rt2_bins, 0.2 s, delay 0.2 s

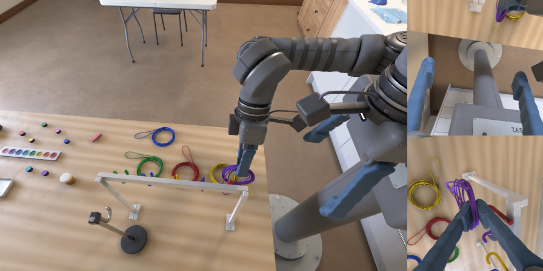R 437 68 268, -2 33 -95, -3 94 33, 0. L 319 119 406, 0 0 -100, 0 -100 0, 124. Camera 506 287 707, 7 -58 -81, -99 -12 0

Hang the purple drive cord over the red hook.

0 128 129 116 128 128 128 255 128 128 128 128 128 128 0
